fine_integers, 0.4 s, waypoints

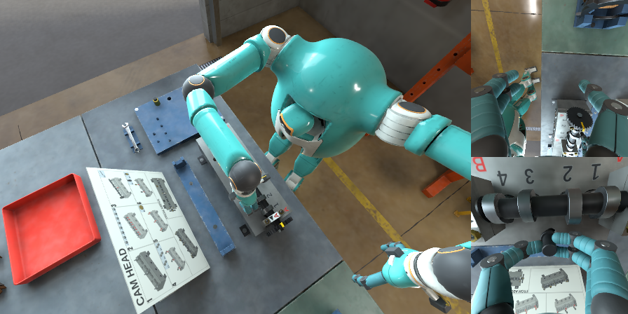R 467 26 131, 0 -1 -100, 26 97 -1, 11, tips 0 -16 129, 12 12 131, -12 12 131. L 386 389 228, -1 1 -100, 97 -26 -1, 95, tips 0 57 145, 12 -56 146, -12 -55 147. Base. Camera 597 123 822, -29 -29 -91, -68 73 -1
46742,2609,13061,-4123,-31112,127,1088,0,-1634,12912,1152,1174,13062,-1152,1153,13131,38597,38928,22810,-24852,-19058,21,9507,0,5656,14533,1151,-5572,14648,-1152,-5550,14694,0,0,0

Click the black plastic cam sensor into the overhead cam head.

46888,2746,12061,-4191,-31550,-600,0,0,-705,12577,1151,-10,12173,-1152,-119,12334,38536,38918,22761,-24850,-19057,23,9559,0,5654,14536,1151,-5589,14625,-1152,-5573,14693,-10,7,-6
